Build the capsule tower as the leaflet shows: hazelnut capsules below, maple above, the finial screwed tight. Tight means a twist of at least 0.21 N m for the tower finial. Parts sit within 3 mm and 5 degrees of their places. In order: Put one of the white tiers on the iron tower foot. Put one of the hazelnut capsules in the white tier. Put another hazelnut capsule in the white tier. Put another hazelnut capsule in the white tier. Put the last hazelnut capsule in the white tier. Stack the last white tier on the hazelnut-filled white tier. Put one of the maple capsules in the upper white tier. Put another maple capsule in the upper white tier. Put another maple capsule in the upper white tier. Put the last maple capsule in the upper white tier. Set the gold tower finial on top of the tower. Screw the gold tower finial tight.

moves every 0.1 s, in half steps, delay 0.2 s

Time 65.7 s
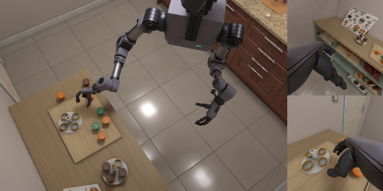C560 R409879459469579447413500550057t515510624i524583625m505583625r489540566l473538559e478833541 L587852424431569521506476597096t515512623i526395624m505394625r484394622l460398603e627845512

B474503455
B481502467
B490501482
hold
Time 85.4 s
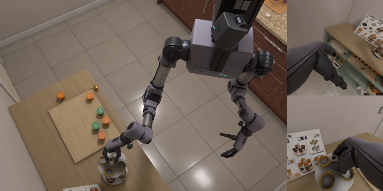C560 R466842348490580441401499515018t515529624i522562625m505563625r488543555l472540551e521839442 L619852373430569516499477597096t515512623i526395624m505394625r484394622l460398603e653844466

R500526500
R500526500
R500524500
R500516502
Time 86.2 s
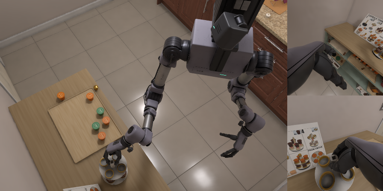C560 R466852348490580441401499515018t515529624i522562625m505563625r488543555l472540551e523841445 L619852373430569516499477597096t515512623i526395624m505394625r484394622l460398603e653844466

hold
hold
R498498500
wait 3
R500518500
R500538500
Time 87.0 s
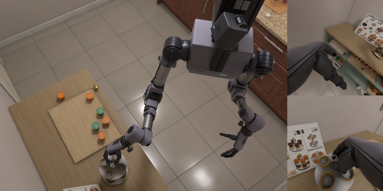C560 R466852348490580441401499515018t515529624i522562625m505563625r488543555l472540551e523840445 L619852373430569516499477597096t515512623i526395624m505394625r484394622l460398603e653844466

R500548502
R500546502
R500540500
R500530500
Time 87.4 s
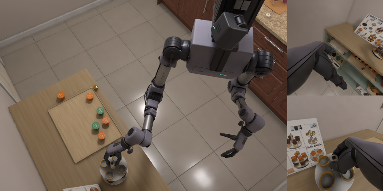C560 R466860348490580441401499515018t515529624i522562625m505563625r488543555l472540551e524841446 L619852373430569516499477597096t515512623i526395624m505394625r484394622l460398603e653844466

R500518502
R500512502
hold
R498502500
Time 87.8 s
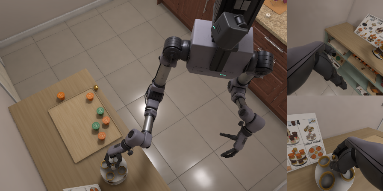C560 R466866348490580441401499515018t515529624i522562625m505563625r488543555l472540551e525842447 L619852373430569516499477597096t515512623i526395624m505394625r484394622l460398603e653844466

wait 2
R500502500t502520493i499489496m500492497
Rt501507498i500496499m500497499
R500504502t500499500i500501500m500501500
hold
R500502500i500501500m500501500
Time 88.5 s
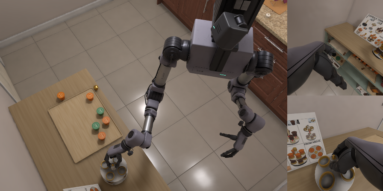C560 R466866348490580441401499515020t515528624i522563625m505564625r488543555l472540551e525842447 L619852373430569516499477597096t515512623i526395624m505394625r484394622l460398603e653844466

R500500500t499500500i500501500m500501500
R500496500t500498500i500503500m500503500
R500494504t500494500i501508500m500507500r500499503l500499502
R503486524t500490500i501510500m500510500r500499505l500499504
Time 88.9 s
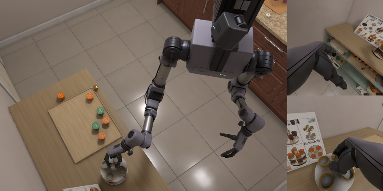C560 R466867348490580441401499515023t515527624i522565625m505565625r488543555l472540551e525842448 L619852373430569516499477597096t515512623i526395624m505394625r484394622l460398603e653844466

R507478546502500502500t500489500i501512500m500511500r500499506l500499504
R505470548506492510500t500489500i501511500m500511500r500499505l500499505
R497466538511484520500i501508500r500499505l500499504
R483472544519474531500r500499504l500499504
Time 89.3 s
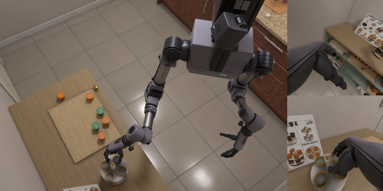C560 R467863354489581442401497514045t515516624i523577626m505577625r488542561l473539555e525843452 L619852373430569516499477597096t515512623i526395624m505394625r484394622l460398603e653844466

R475484553525466539500r500499503l500499502
R468494563529462543500
R468498563531460543500
R468498561531460539500
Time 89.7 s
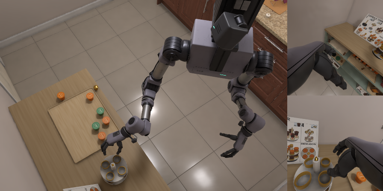C560 R463858365480586452404472491057t515511624i524583625m505582625r489540566l473538559e520843465 L619852373430569516499477597096t515512623i526395624m505394625r484394622l460398603e653845466

R466500563533458537500
R466506565537458535500
R468512561539460533500
R468518559541460529500
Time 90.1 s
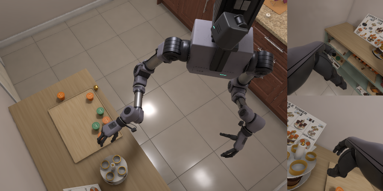C560 R455858380467588466424454453057t515511624i524583625m505582625r489540566l473538559e506836486 L619852373430569516499477597096t515512623i526395624m505394625r484394622l460398603e653845466

R468526559543458527500
R473536553543458525500
R477550545545460521500
R483560534547462519500
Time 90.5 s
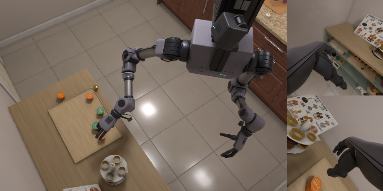C560 R448863394455587483455461420057t515511624i524583625m505582625r489540566l473538559e489818501 L619852373429569516499477597096t515512623i526395624m505394625r484394622l460398603e653844466

R487564522548464517500
R494560512542468513500
R498546504534474509500
R500526502520486505500
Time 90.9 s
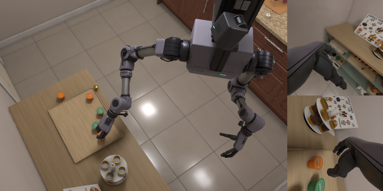C560 R444876401445584499484489402057t515511624i524583625m505582625r489540566l473538559e487815503 L619852373430569516499477597096t515512623i526395624m505394625r484394622l460398603e653844466

hold
R500500500
R500500500500500500500
R500504500
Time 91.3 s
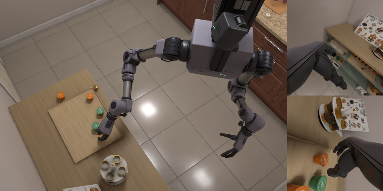C560 R444881402443582504493500400057t515511624i524583625m505582625r489540566l473538559e490820500 L619852373430569516499477597096t515512623i526395624m505394625r484394622l460398603e653844466

R500522500
R500540498500498500500
R502546496
R500542498
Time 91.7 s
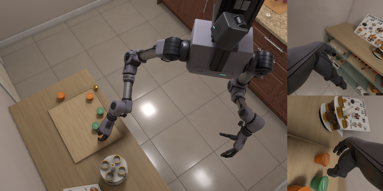C560 R444884402443582504494500400057t515511624i524583625m505582625r489540566l473538559e492821499 L619852373430569516499477597096t515512623i526395624m505394625r484394622l460398603e653844466

R500538500
R500530500
R500516500
hold
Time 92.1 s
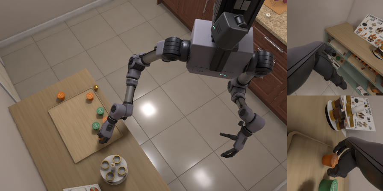C560 R444893401443582504494500400057t515511624i524583625m505582625r489540566l473538559e498828496 L619852373430569516499477597096t515512623i526395624m505394625r484394622l460398603e653844466

hold
Rt500503500i500498500m500499500
Rt500506500i500495500m500495500
Rt500509500i499492500m500492500
Rt500511500i499490500m500489500
Rt500510500i499489500m500489500
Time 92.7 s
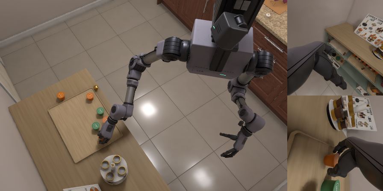C560 R444894401443582503494500400053t515513624i524581625m505581625r489540566l473538559e499829495 L619852373430569516499477597096t515512623i526395624m505394625r484394622l460398603e653844466

Rt500503500i500498500m500499500
Rt501508499i500498499m500499499r500500498l500500498
Rt501514497i500497499m500497498r500500497
R500498500i500495498m500495498l500500497
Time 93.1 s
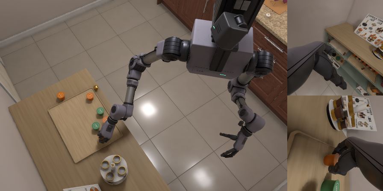C560 R444894401443582503494500400038t515519625i523572626m505572626r489540566l473538559e499829495 L619852373430569516499477597096t515512623i526395624m505394625r484394622l460398603e653844466

R500480500t501514497i499491498m500491498r500500497
R500456500t501513498r500500497l500500498
R500430496500502500500l500500498
R502416490498504500500t501513497r500500497l500500498
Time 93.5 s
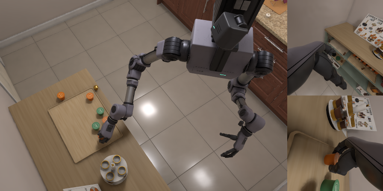C560 R444893401443582503494500400036t515522624i523573625m505574625r489540563l473538556e498828496 L619852373430569516499477597096t515512623i526395624m505394625r484394622l460398603e653844466

R505414476500506500500
R509418460500506498500t501515497i500493499m500493498r500501497l500501498
R514428440500504498500
R514442428500504500500
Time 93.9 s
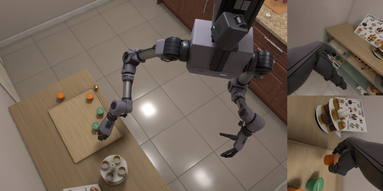C560 R445876399443582505492500400036t515521624i523572625m505572625r489540559l473538554e489819498 L619852374430569516499477597096t515512623i526395624m505394625r484394622l460398603e653844466

R518460418500506500500r500501499l500501498
R520474415500506500500
R518486424
R514494444500502500500r500501499l500501499
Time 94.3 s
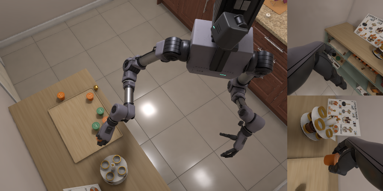C560 R448863384444583506488500401036t515521624i523572625m505572625r488541557l473539552e492827484 L619852373430569516499477597096t515512623i526395624m505394625r484394622l460398603e652844466

R507498470
hold
hold
hold
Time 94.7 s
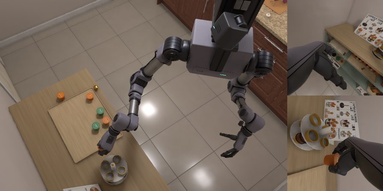C560 R450861371445583507486500401036t515521624i523572625m505572625r488542556l472540550e501835468 L619852373430569515499477597096t515512623i526395624m505394625r484394622l460398603e652844466

hold
R505500480500502500500
R509500456
R516500432500504498500
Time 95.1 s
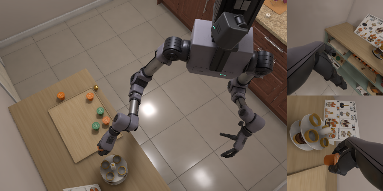C560 R450861372444583507486500401036t515521624i523572625m505572625r488543556l472540550e501835468 L619852373430569516499477597096t515512623i526395624m505394625r484394622l460398603e653844466

R518506424502506498500
R518514428502506500500
R514522444500504500500
R507524472
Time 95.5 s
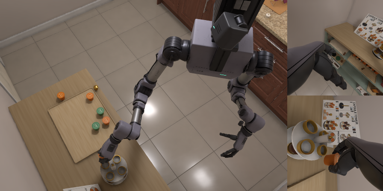C560 R453862359446583510483501401036t515521624i523572625m505572625r488543556l472540550e510837451 L619852373430569516499477597096t515512623i526395624m505394625r484394622l460398603e652844466

R502522490
R500520500
R500520502
R500520502
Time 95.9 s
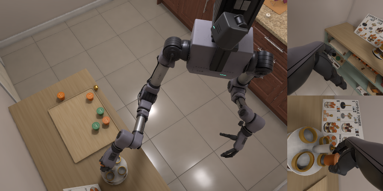C560 R455866351446583511481501402036t515521624i523572625m505572625r488543556l472540550e515837443 L619852373430569516499477597096t515512623i526395624m505394625r484394622l460398603e653844466

R500520500
R500514500
R500510500
hold
